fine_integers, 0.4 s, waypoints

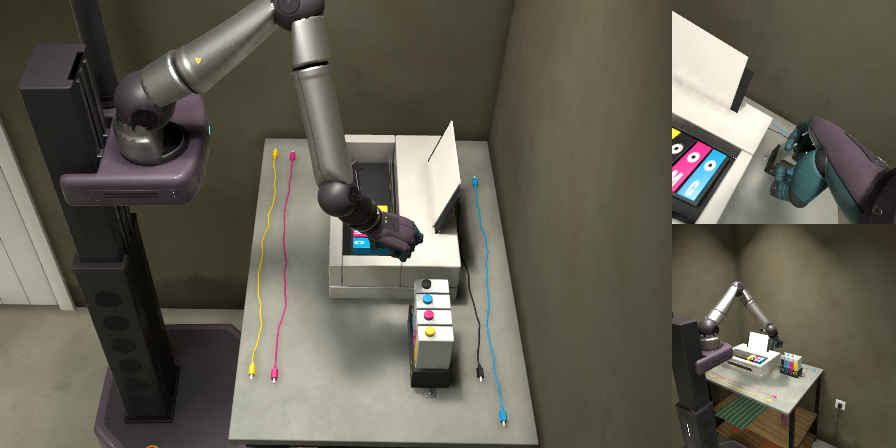R 543 -132 224, 1 18 -98, 100 -3 0, 14, tips 17 27 107, 18 67 107, 6 44 74, -10 40 66, -21 39 60. Base. Camera 412 -1210 1448, 1 69 -73, 100 -1 0
54307,-13151,22449,-21631,-20987,-1926,1379,1703,2669,10668,1752,6725,10722,621,4371,7424,-1005,4031,6630,-2142,3902,5964,0,0,0

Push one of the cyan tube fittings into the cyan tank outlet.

54306,-13251,22445,-21648,-20996,-1940,1408,1690,2663,10668,1750,6734,10724,617,4376,7338,-1020,4064,6603,-2075,3878,5922,451,-11712,0
